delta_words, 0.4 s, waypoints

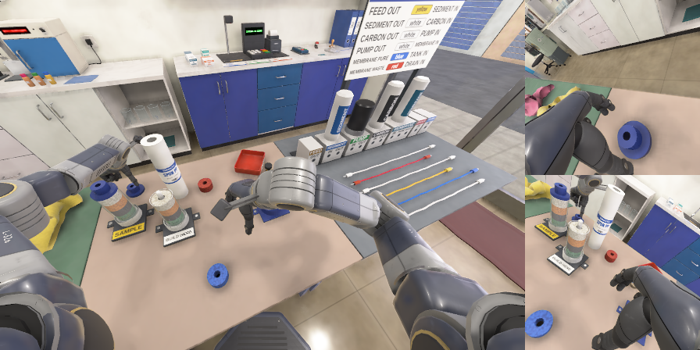R -59 399 243, -16 98 -9, -52 -1 85, 83, tips 15 -2 125, 23 96 125, 6 96 125, -10 40 66, -21 39 60. L -573 546 497, -1 100 0, 95 0 -32, 86, tips 15 4 124, 24 -97 126, 7 -97 125, -10 -41 66, -21 -39 59. Base. Head 0 46. Camera 1490, 0 72 70, 100 0 0

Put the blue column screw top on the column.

R right 0 open 1t500500500i500500500m500500500r500500500l500500499 L right 1 down 7 close 11t500492500i500507500m500508500r500500500l500500499 B500500500
